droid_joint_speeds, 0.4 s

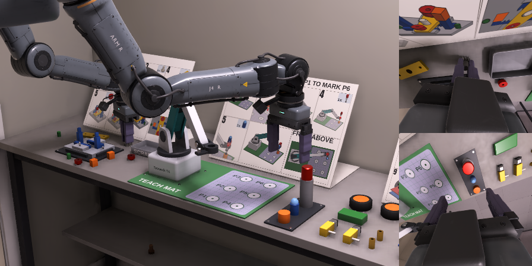R joints 21 6 16 74 -5 -96 -12, 538 -385 163, 0 0 -100, 0 -100 0, 94. L joints 18 -1 10 58 17 -75 -32, 506 310 26, 0 0 -100, -12 -99 0, 13. Torso joints 607. Base. Camera -559 -1399 732, 59 74 -33, 77 -63 -3

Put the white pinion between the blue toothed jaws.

[0.00, 0.00, 0.00, 0.00, 0.00, 0.00, 0.00, 0.00, -0.10, 0.01, -0.05, 0.26, 0.02, -0.16, -0.04, 1.00, 0.000, 0.000, 0.000, 0.000]
